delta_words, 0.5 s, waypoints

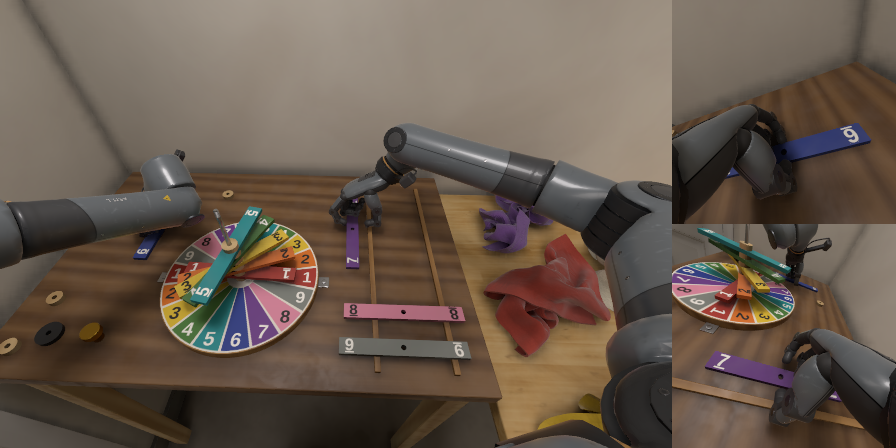R 46 505 477, -3 96 -28, -97 4 24, 23, tips 17 19 108, 26 74 109, 6 44 75, -13 41 67. L -424 526 497, -2 96 28, 99 -3 17, 12, tips 17 -25 107, 26 -64 108, 6 -44 73, -13 -40 65. Base. Camera 524, 0 72 69, 100 0 0

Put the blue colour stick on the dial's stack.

R right 0 close 1t500500500i499500500m500500500r500500499 L right 1 up 10 tipaway 0 close 12t501489497i499512495m500500494r500500494 B500500500
